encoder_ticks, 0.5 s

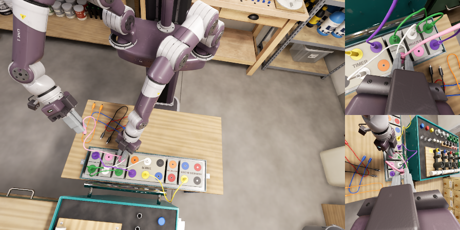R joints 25 26 10 103 -119 -47 4, 517 -247 277, 44 51 -74, 83 9 55, 11. L joints -32 46 44 53 -18 0 18, 563 -127 73, 50 -31 -81, -53 -85 0, 11. Torso joints 814. Base. Camera 706 28 873, -42 6 -90, -8 99 11
2338,2346,2164,3217,698,1510,2094,11,1682,2568,2554,2656,1840,2053,2256,11,814,0,0,2048

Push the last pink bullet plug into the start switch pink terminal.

2338,2349,2163,3214,697,1509,2096,0,1681,2583,2561,2634,1840,2054,2256,0,814,0,0,2048
